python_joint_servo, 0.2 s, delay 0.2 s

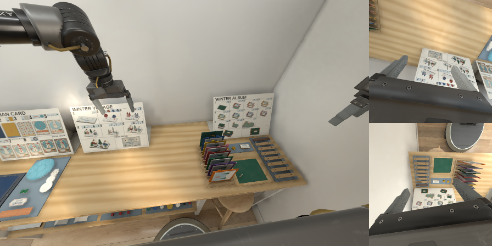R joints 3 132 -4 110 -70 40 102, 347 -550 450, 3 5 -100, -24 97 4, 110. L joints 124 22 -120 91 -75 31 154, 563 219 378, 0 0 -100, 0 100 0, 110. Torso joints 802. Base. Camera 131 -10 713, 69 -9 -72, -13 -99 0
right.servo_j([0.057, 2.298, -0.073, 1.924, -1.217, 0.702, 1.773])
right.gripper.move(0.110)
left.servo_j([2.166, 0.389, -2.086, 1.582, -1.300, 0.545, 2.694])
left.gripper.move(0.110)
torso.move(0.802)
base.move(0.000, 0.000, 0.000)

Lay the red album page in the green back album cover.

right.servo_j([0.116, 2.199, -0.115, 1.919, -1.221, 0.658, 1.381])
left.servo_j([2.167, 0.387, -2.087, 1.578, -1.301, 0.546, 2.693])
